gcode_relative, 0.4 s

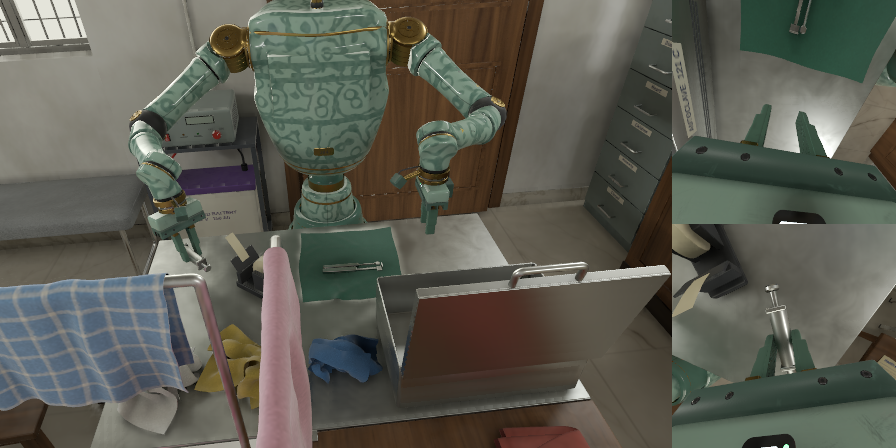R 537 -317 83, 15 15 -98, 71 -71 0, 22. L 512 242 124, 1 -1 -100, -100 -6 -1, 36. Base. Camera 1381 25 769, -81 0 -59, 3 100 -3

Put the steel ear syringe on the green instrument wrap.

T1 G91 G1 X-25.7 Y4.1 Z10.1 A-0.1 B0.0 C15.0 S12.6
